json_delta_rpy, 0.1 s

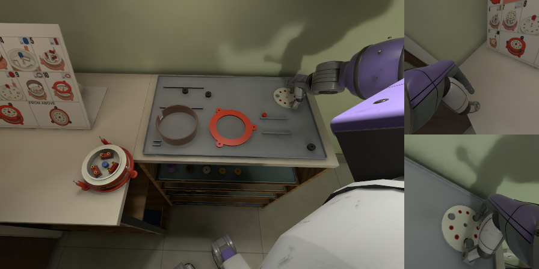R 373 -543 1, -2 1 -100, 74 -67 -2, 27, tips 16 17 106, 16 76 107, 7 44 74, -10 40 66. L 511 364 133, 0 0 -100, -71 -71 0, 9, tips 15 -29 124, 15 -64 125, 7 -43 74, -10 -40 66. Base. Head -29 60. Camera 130 -32 533, 44 -25 -86, -49 -87 0

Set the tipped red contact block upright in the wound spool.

{"right": {"grip": 0.21, "thumb": {"thumb_x": 0.0, "thumb_y": 1.0, "thumb_z": 0.0}, "index": {"index_x": 0.0, "index_y": -1.0, "index_z": 0.0}}, "left": {"grip": 0.09}}
